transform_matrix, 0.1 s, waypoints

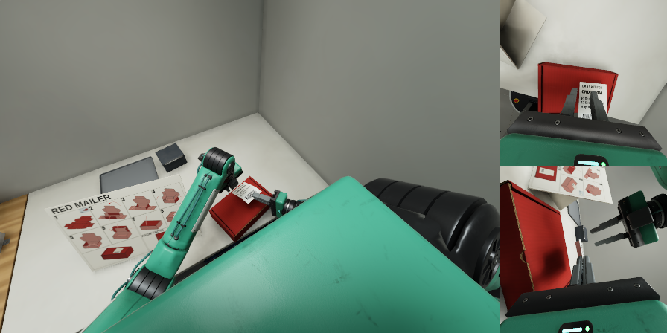R 388 -239 169, 85 50 -18, 18 5 98, 0. L 468 -172 194, 14 -16 -98, 20 -96 19, 26. Base. Head -32 53. Camera 116 -42 802, 51 -32 -80, -53 -85 0
right matrix: -0.497 0.179 0.849 0.388 0.866 0.046 0.497 -0.239 0.050 0.983 -0.178 0.169; gripper: 0.000
left matrix: 0.970 0.196 0.145 0.468 0.219 -0.962 -0.163 -0.172 0.107 0.189 -0.976 0.194; gripper: 0.026
base: 0.000 0.000 0.000
head: -0.559 0.917

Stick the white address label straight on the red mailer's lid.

right matrix: -0.502 0.175 0.847 0.368 0.863 0.038 0.503 -0.248 0.056 0.984 -0.171 0.167
left matrix: 0.972 0.218 0.087 0.497 0.226 -0.970 -0.087 -0.204 0.066 0.104 -0.992 0.164
head: -0.549 0.916
